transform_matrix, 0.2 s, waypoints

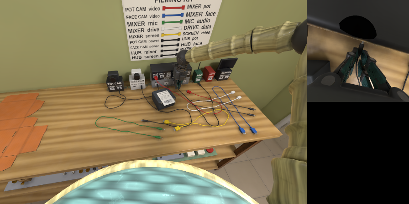R 833 -135 45, 11 2 -99, 20 -98 1, 12. Base. Head 3 48. Camera 128 3 638, 67 3 -74, 5 -100 0
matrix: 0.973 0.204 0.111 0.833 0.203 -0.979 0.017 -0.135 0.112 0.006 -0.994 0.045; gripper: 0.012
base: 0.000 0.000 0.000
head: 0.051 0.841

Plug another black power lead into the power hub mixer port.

matrix: 0.972 0.202 0.119 0.841 0.201 -0.979 0.018 -0.133 0.120 0.007 -0.993 0.044; gripper: 0.000
